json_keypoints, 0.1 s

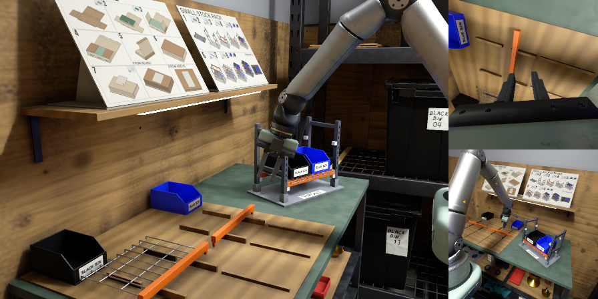R 571 60 994, 24 21 -95, -92 -27 -29, 28. Base. Camera 176 1080 1319, 45 -86 -22, -89 -46 0
{"arm": {"points": [542.3, 35.6, 1107.9, 593.5, 66.9, 1001.3, 549.4, 53.7, 987.1]}, "base": [0.0, 0.0, 0.000]}

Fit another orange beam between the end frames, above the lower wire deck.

{"arm": {"points": [566.2, 60.5, 1097.0, 609.4, 104.1, 991.1, 563.7, 94.3, 979.4]}}
